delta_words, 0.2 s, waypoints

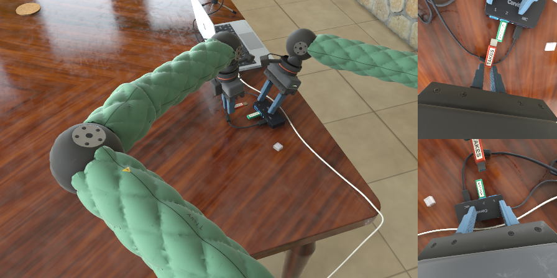R 180 807 894, -39 90 -18, -43 0 90, 52. L 59 775 844, 9 99 4, 45 -1 -89, 15. Camera 1600, 0 74 68, 100 0 0

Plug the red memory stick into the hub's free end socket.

R left 1 down 17 near 2 tipaway 0 open 1 L right 22 down 24 away 21 cw 1 close 15
